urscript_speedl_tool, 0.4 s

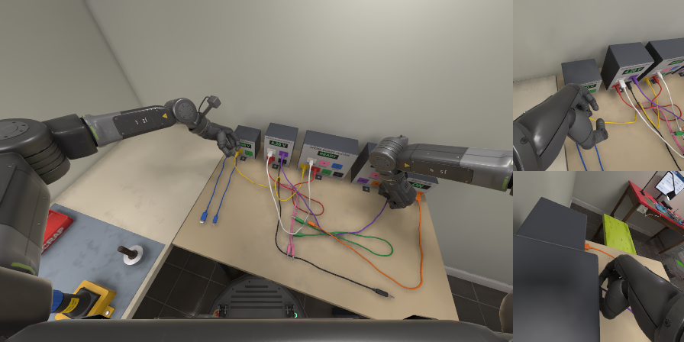R 450 557 309, 5 99 14, 76 6 -65, 0, tips 17 38 106, 19 51 108, 7 45 62, -10 43 56, -22 42 51. L -71 471 441, 49 74 -47, -32 -34 -88, 9, tips 18 -30 107, 18 -64 108, 7 -44 75, -10 -40 66, -21 -39 59. Base. Head 0 50. Camera 1383, 0 79 61, 100 0 0

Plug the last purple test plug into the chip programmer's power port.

speedl(in_tool([-0.072, -0.043, -0.037, 0.05, -0.09, -0.29]), a=5) # right
rq_move(255) # right
set_thumb([0.000, 0.000, 0.000]) # right
set_index([0.000, 0.000, 0.000]) # right
set_middle([0.000, 0.000, 0.000]) # right
set_ring([0.000, 0.000, 0.000]) # right
set_little([0.000, 0.000, 0.000]) # right
speedl(in_tool([0.000, 0.000, 0.000, 0.00, 0.00, 0.00]), a=5) # left
rq_move(231) # left
set_thumb([0.000, 0.000, 0.000]) # left
set_index([0.000, 0.000, 0.000]) # left
set_middle([0.000, 0.000, 0.000]) # left
set_ring([0.000, 0.000, 0.000]) # left
set_little([0.000, 0.000, 0.000]) # left
set_base([0.000, 0.000, 0.000])
set_head([0.00, 0.00])
